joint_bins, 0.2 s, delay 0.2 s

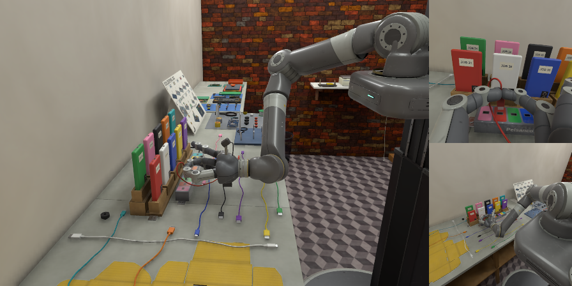R joints 50 103 39 109 -5 -105 70, 675 -30 895, 99 -13 -3, -13 -99 4, 0, tips 0 -9 158, 30 125 157, 0 10 161, -30 125 157. Torso joints 904. Base. Camera 583 951 1338, 0 -94 -34, -100 1 -1

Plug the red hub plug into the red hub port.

126 131 126 123 125 125 130 0 128 128 128 128 128 128 128 128 128 128 128 128 128 128 128 128
